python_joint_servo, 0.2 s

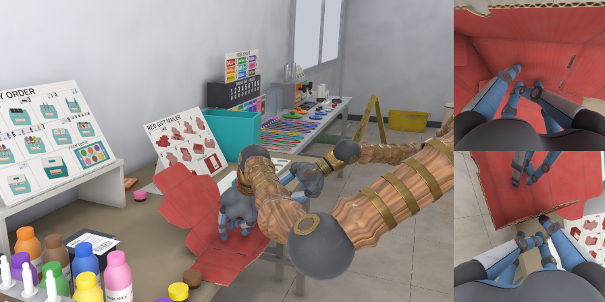R joints 78 45 -113 125 17 -51 106, 658 -113 833, 71 40 -58, 60 -78 20, 0, tips 0 27 160, 33 9 190, -1 35 190, -32 4 190. L joints 42 56 -91 102 50 -73 15, 715 48 789, 29 -27 -92, -66 63 -40, 0, tips 0 -28 159, 32 -6 190, -1 -36 190, -33 -4 189. Torso joints 302. Base. Camera 265 1083 1377, 40 -87 -29, -91 -42 0
right.servo_j([1.357, 0.792, -1.969, 2.186, 0.302, -0.886, 1.848])
right.gripper.move(0.000)
right.move_thumb(0.000, 0.027, 0.160)
right.move_index(0.033, 0.009, 0.190)
right.move_middle(-0.001, 0.035, 0.190)
right.move_ring(-0.032, 0.004, 0.190)
left.servo_j([0.730, 0.985, -1.588, 1.772, 0.878, -1.273, 0.268])
left.gripper.move(0.000)
left.move_thumb(0.000, -0.028, 0.159)
left.move_index(0.032, -0.006, 0.190)
left.move_middle(-0.001, -0.036, 0.190)
left.move_ring(-0.033, -0.004, 0.189)
torso.move(0.302)
base.move(0.000, 0.000, 0.000)

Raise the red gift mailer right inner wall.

right.servo_j([1.315, 0.796, -1.949, 2.189, 0.315, -0.929, 1.860])
right.move_thumb(0.000, 0.028, 0.159)
right.move_index(0.035, 0.005, 0.190)
right.move_middle(-0.001, 0.033, 0.190)
left.servo_j([0.715, 0.979, -1.594, 1.741, 0.885, -1.274, 0.262])
left.move_thumb(0.000, -0.031, 0.157)
left.move_index(0.027, 0.003, 0.188)
left.move_middle(-0.001, -0.034, 0.190)
left.move_ring(-0.031, 0.010, 0.188)
torso.move(0.300)
